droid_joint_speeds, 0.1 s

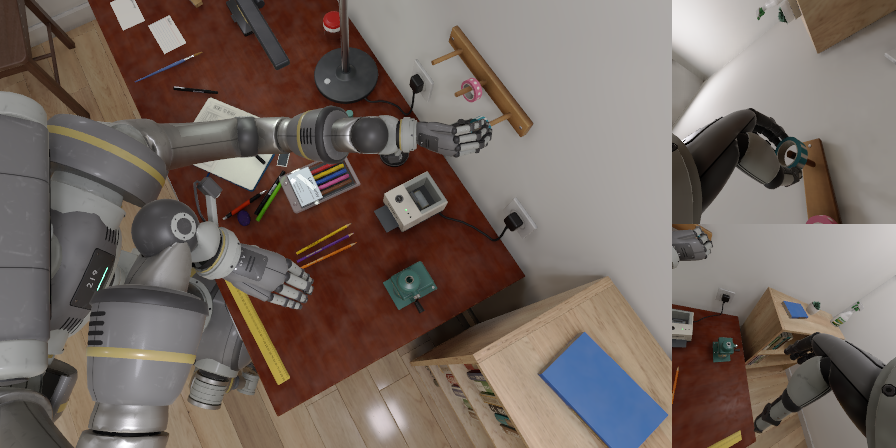R joints 128 12 -84 114 -94 97 -78, 423 85 501, 0 0 -100, 100 0 0, 81, tips 13 -10 103, 18 89 104, 3 90 105, -11 90 102, -24 88 86. L joints 25 37 5 98 4 -22 -38, 673 471 387, 70 71 -9, -68 62 -39, 37, tips 12 -16 104, 17 -66 105, 3 -65 106, -10 -59 102, -23 -61 92. Torso joints 273. Camera 575 -8 1165, -13 28 -95, 96 29 -4

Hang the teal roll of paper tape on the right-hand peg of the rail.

[0.00, 0.00, 0.00, 0.00, 0.00, 0.00, 0.00, 0.00, 0.000, 0.000, 0.000, 0.000, 0.000, 0.000, 0.000, 0.000, 0.000, 0.000, 0.000, 0.000, 0.000, 0.000, 0.000, 0.25, 0.11, -0.16, -0.46, 0.10, 0.26, -0.01, 0.72, 0.000, 0.000, 0.000, 0.000, 0.000, 0.000, 0.000, 0.000, 0.000, 0.000, 0.000, 0.000, 0.000, 0.000, 0.000, 0.000]
